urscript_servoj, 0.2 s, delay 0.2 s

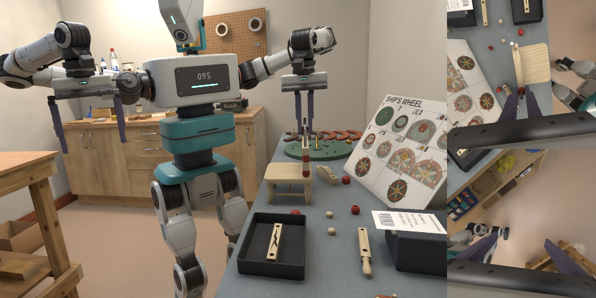R joints 27 105 -6 127 -65 99 -146, 285 -389 246, 0 0 -100, 0 -100 0, 128. L joints 117 45 -107 109 -71 87 17, 424 196 200, 0 0 -100, -69 -72 0, 19. Torso joints 364. Base. Camera 1090 -437 392, -86 44 -25, 48 87 -9
servoj([0.4778, 1.8354, -0.0971, 2.2138, -1.1430, 1.7316, -2.5408]) # right
rq_move(0) # right
servoj([2.0455, 0.7877, -1.8664, 1.9040, -1.2457, 1.5148, 0.2929]) # left
rq_move(217) # left
set_torso([0.364])
set_base([0.000, 0.000, 0.0000])

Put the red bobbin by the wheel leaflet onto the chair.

servoj([2.0222, 0.7906, -1.8756, 1.9105, -1.2664, 1.4939, 0.2948]) # left
rq_move(178) # left
set_base([0.000, 0.000, -0.0002])
